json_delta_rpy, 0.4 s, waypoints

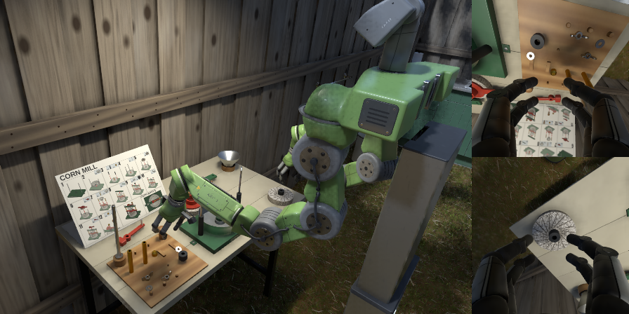R 456 -375 130, 12 -7 -99, 50 86 0, 52, tips 19 -34 147, 18 34 147, -18 34 147, -18 -34 147. L 547 293 151, 32 4 -95, -15 99 -1, 40, tips 19 28 147, 18 -28 146, -18 -28 146, -18 28 146. Base. Camera -198 866 932, 55 -69 -46, -76 -65 7

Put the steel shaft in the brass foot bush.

{"right": {"position": {"x": 0.5, "y": 0.6, "z": -0.1}, "thumb": {"thumb_x": -0.8, "thumb_y": -0.4, "thumb_z": 0.0}, "index": {"index_x": 0.0, "index_y": -0.2, "index_z": 0.4}, "middle": {"middle_x": 0.0, "middle_y": -0.1, "middle_z": 0.1}, "ring": {"ring_x": 0.0, "ring_y": 0.1, "ring_z": 0.1}}, "left": {"position": {"x": 49.2, "y": 116.1, "z": -15.9}, "rotation": {"roll": 0.7, "pitch": -1.1, "yaw": 5.9}, "index": {"index_x": 0.0, "index_y": -0.3, "index_z": 0.0}, "middle": {"middle_x": 0.0, "middle_y": 0.3, "middle_z": -0.1}, "ring": {"ring_x": 0.0, "ring_y": 0.6, "ring_z": 0.0}}}
